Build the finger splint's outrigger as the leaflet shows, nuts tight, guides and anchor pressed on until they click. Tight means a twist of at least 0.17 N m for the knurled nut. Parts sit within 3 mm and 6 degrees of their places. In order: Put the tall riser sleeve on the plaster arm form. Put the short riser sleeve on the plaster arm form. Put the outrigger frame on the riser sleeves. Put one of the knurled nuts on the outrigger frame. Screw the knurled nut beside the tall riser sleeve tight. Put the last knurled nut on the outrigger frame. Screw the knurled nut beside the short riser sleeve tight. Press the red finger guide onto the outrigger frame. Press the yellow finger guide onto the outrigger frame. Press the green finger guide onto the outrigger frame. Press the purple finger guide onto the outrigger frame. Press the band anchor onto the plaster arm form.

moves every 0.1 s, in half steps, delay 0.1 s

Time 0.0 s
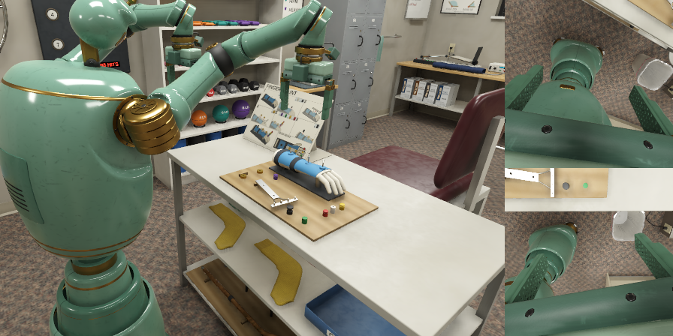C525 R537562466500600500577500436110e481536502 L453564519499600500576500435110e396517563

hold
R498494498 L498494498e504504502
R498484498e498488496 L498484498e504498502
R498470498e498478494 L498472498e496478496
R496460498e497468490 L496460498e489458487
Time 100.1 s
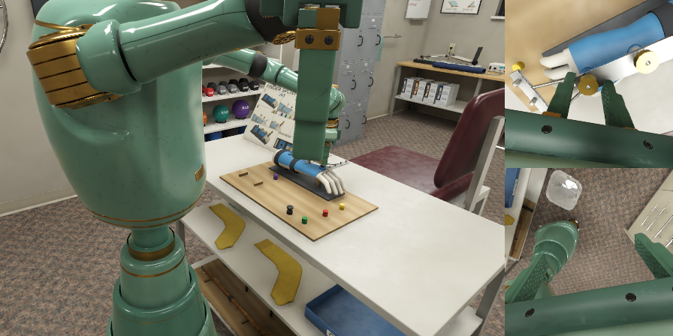C525 R514523321501600500481500402110e510501385 L569624531500600500492500600035e507547561

L500498500500382498500
L500498500500382498500e504490500
L498498500500380500500
L498498500500380500500
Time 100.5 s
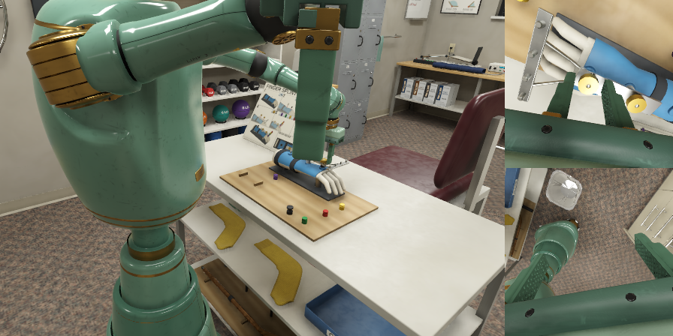C525 R514523321501600500481500402110e510501385 L569624531500600500417500556035e507546561

L500500500500382498500
L500500500500382498500
L498500500500380500500
L498498500498380500500
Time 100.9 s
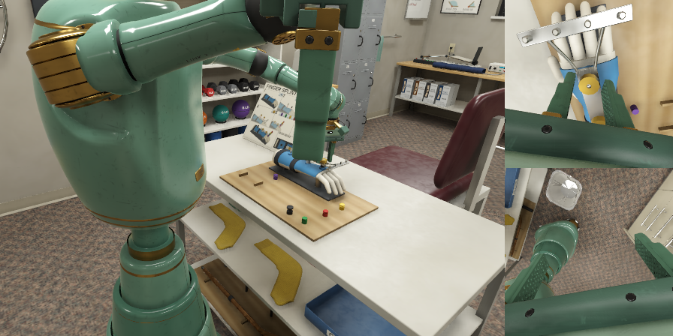C525 R514523321501600500481500402110e510501385 L569624531500600500404500471035e508545561

L500498500500382498500
L500498500500390498500e504490500
L500500500500432500500
L498500500500476500500
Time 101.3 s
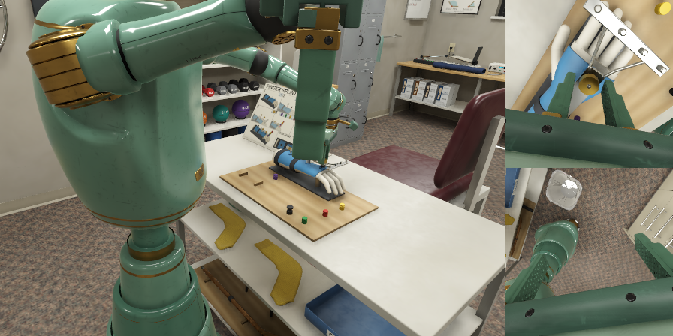C525 R514523321501600500481500402110e510501385 L569624531500600500461500408035e508544561

hold
hold
L500498500500502500479
L500498500498508500500
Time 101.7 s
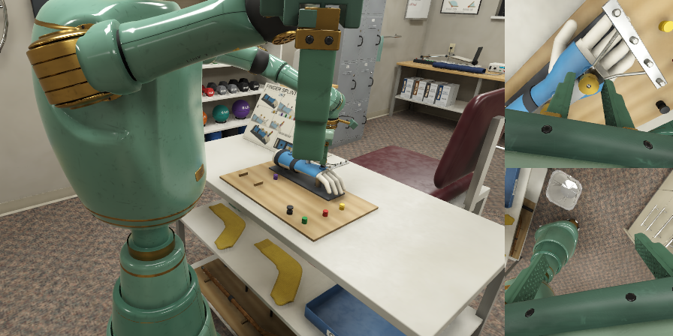C525 R514523321501600500481500402110e510501385 L569625531500600500471500404035e508543561

L500498500498536500500
L500498500500564502500
L500498500502578502500
L500500500500580500500
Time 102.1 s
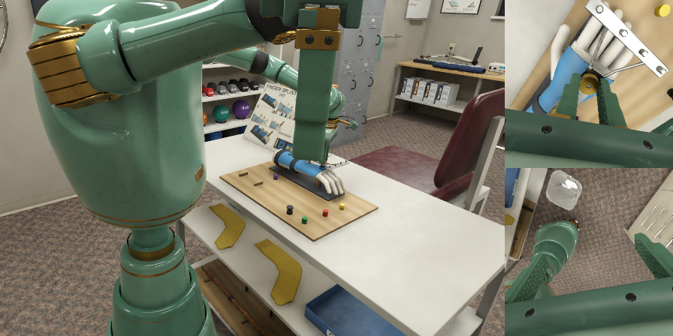C525 R514523321501600500481500402110e510501385 L569624531500600500448500415023e508544561

L500498500500580500500
L500498500500580500500
L500498500500572500500
L500498500500562500500
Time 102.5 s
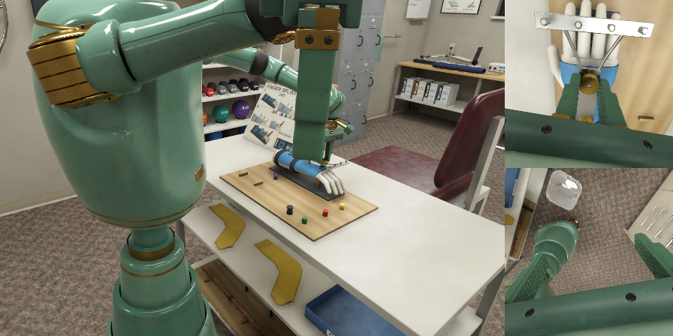C525 R514523321501600500481500402110e510501385 L569624531500600500409500460023e508545561

L500498500500558500500
L500498500500558500500
L498498500502558500500
L498498500502558502500
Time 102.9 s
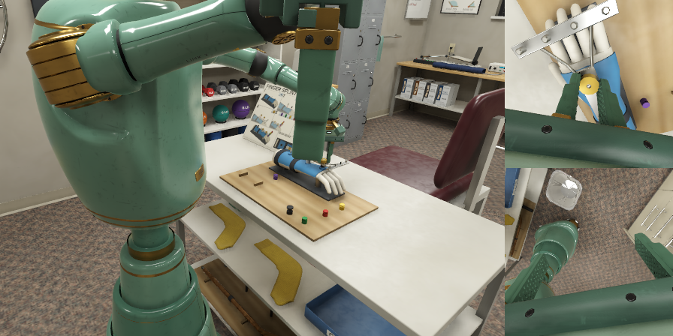C525 R514523321501600500481500402110e510501385 L570624531500600500400500504023e507545561

L498498500500558502500
L498498500500554500500
L498500500500540500500
L498500500500528500500e504494500
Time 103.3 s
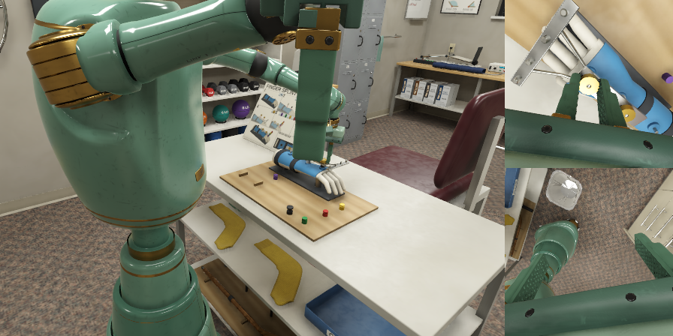C525 R514523321501600500481500402110e510501385 L570624531500600500411500545023e507546561

L498498500500496500500e500500500
hold
hold
hold
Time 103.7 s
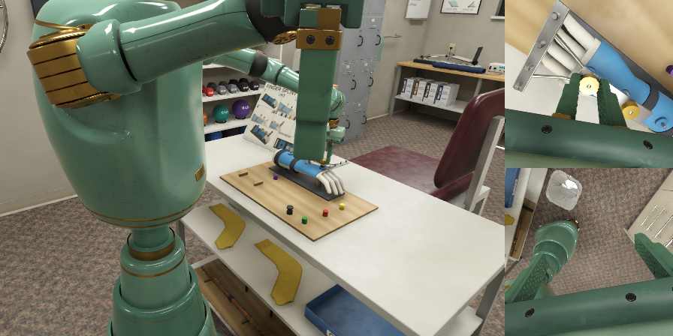C525 R514523321501600500481500402110e510501385 L570624531500600500413500550023e507546561

hold
L498498500500520500500
L498498500500540500500
L498498500500548500500
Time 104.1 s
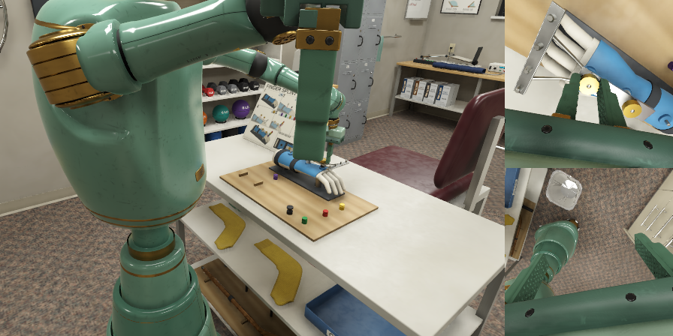C525 R514523321501600500481500402110e510501385 L570624531500600500418500558023e507546561

L498498500500546500500
L498498500500530500500
hold
hold
